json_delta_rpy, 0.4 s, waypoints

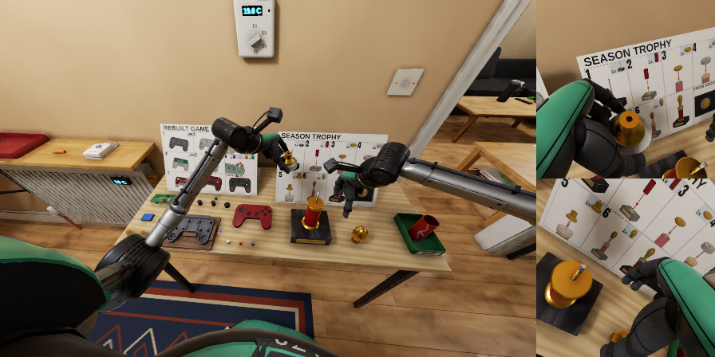R 479 -118 196, -17 -1 -99, 98 12 -17, 82, tips 15 -2 125, 24 95 125, 6 95 125, -10 40 66, -21 39 60. L 528 62 279, 4 -59 -81, -100 -7 1, 34, tips 15 -13 124, 15 -79 125, 6 -45 63, -10 -43 56, -22 -42 51. Base. Camera 99 19 627, 70 17 -70, 23 -97 -1

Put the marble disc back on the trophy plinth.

{"right": {"position": {"x": -0.9, "y": -99.6, "z": -64.2}, "rotation": {"roll": -1.4, "pitch": 13.0, "yaw": -18.6}, "grip": 0.86, "thumb": {"thumb_x": 0.3, "thumb_y": -0.7, "thumb_z": -0.1}, "index": {"index_x": 0.0, "index_y": 0.2, "index_z": 0.0}, "middle": {"middle_x": -0.1, "middle_y": 0.2, "middle_z": 0.0}, "little": {"little_x": -0.4, "little_y": 0.0, "little_z": -0.7}}, "left": {"position": {"x": -45.2, "y": -98.6, "z": -13.8}, "rotation": {"roll": 0.0, "pitch": -0.1, "yaw": -7.3}, "grip": 0.20, "thumb": {"thumb_x": 1.3, "thumb_y": -15.1, "thumb_z": -2.0}, "index": {"index_x": 1.6, "index_y": 15.3, "index_z": -2.1}, "middle": {"middle_x": 0.0, "middle_y": 0.0, "middle_z": -0.1}, "ring": {"ring_x": -0.3, "ring_y": 0.5, "ring_z": -0.2}, "little": {"little_x": 0.6, "little_y": 0.4, "little_z": -0.1}}}
